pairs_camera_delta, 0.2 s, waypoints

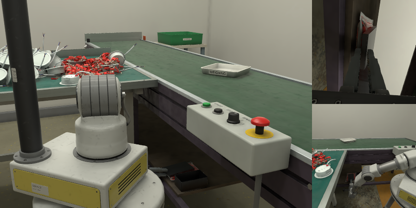R 38 319 1525, 85 10 52, 22 -96 -18, 13. Camera 769, 0 -96 -29

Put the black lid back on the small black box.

grip=-3
